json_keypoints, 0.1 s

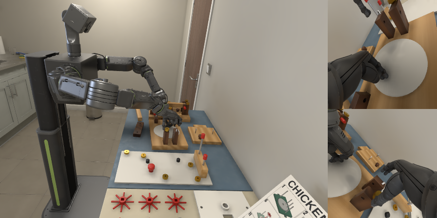R 580 -157 991, 20 5 -98, 95 25 21, 73, tips 7 -8 103, 20 79 105, 6 78 105, -9 34 55, -18 33 50. L 579 -9 895, 1 1 -100, -75 67 0, 0, tips 11 -53 90, 16 -27 99, 6 -29 96, -10 -37 99, -23 -65 92. Base. Camera 443 -1014 1469, 9 91 -41, 99 -6 10
{"right": {"points": [556.4, -163.0, 1108.8, 536.2, -169.0, 981.7, 624.5, -145.2, 1000.9], "thumb": [7.2, -7.8, 102.8], "index": [20.0, 78.6, 105.3], "middle": [5.8, 78.0, 105.4], "ring": [-8.6, 34.2, 55.1], "little": [-18.2, 33.1, 49.6]}, "left": {"points": [578.0, -10.3, 1015.2, 571.5, -2.8, 895.2, 586.4, -16.1, 895.2], "thumb": [11.2, -52.9, 89.6], "index": [15.6, -27.0, 98.6], "middle": [5.5, -29.4, 95.8], "ring": [-9.6, -37.0, 99.2], "little": [-22.8, -65.5, 91.6]}, "base": [0.0, 0.0, 0.000]}

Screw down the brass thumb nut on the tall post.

{"right": {"points": [581.1, -158.2, 1107.3, 562.4, -163.4, 980.7, 647.4, -140.8, 999.1], "thumb": [16.2, -3.4, 103.8], "index": [19.9, 78.4, 105.1], "middle": [5.8, 78.2, 105.4], "ring": [-8.7, 34.0, 54.8], "little": [-18.0, 33.1, 49.6]}, "left": {"points": [578.8, -9.3, 1002.1, 571.1, -1.8, 882.1, 587.0, -16.0, 882.1], "thumb": [8.8, -32.0, 99.4], "index": [20.5, -46.0, 106.6], "middle": [-3.6, -45.4, 104.1], "ring": [-10.3, -42.4, 102.3], "little": [-22.6, -65.4, 91.6]}}
